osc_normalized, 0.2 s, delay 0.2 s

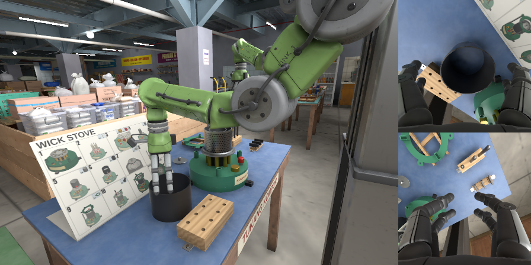R 381 -473 1059, 0 0 -100, -57 -82 0, 37, tips 18 -27 147, 18 26 147, -18 27 146, -18 -27 147. L 400 157 886, 0 0 -100, 67 -74 0, 126, tips 19 85 139, 18 -86 139, -18 -86 140, -18 86 139. Base. Camera 8 566 1186, 51 -82 -28, -85 -52 -4

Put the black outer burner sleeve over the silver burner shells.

[0.000, 0.000, 0.000, 0.000, 0.000, 0.000, 0.41, 0.000, 0.000, 0.000, 0.000, 0.000, 0.000, 0.000, 0.000, 0.000, 0.000, 0.000, 0.000, -0.011, -0.036, 0.006, 0.000, 0.000, 0.000, -1.00, 0.000, 0.000, 0.000, 0.000, 0.000, 0.000, 0.000, 0.000, 0.000, 0.000, 0.000, 0.000, 0.000, 0.000, 0.000]
